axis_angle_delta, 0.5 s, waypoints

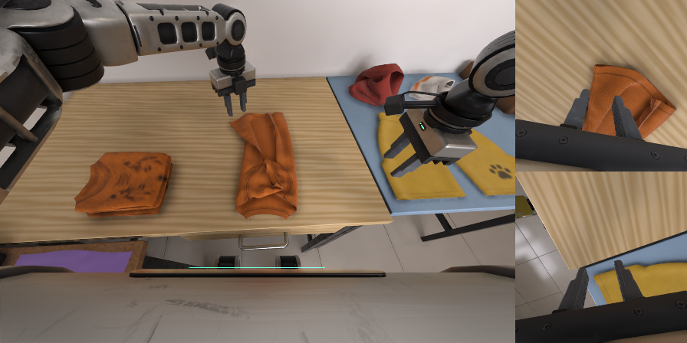R 328 -307 918, 0 0 -100, 100 -8 0, 40. L 558 66 880, -1 2 -100, 51 -86 -2, 35. Base. Head 0 58. Camera 109 0 1232, 53 0 -85, 0 -100 0

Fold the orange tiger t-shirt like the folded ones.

right position: 0.0 0.0 0.0
left position: 1.8 1.0 -3.4; rotation: -0.31 -0.17 0.93 3.0
base: 0.0 0.0 0.0
head: 0.0 0.1
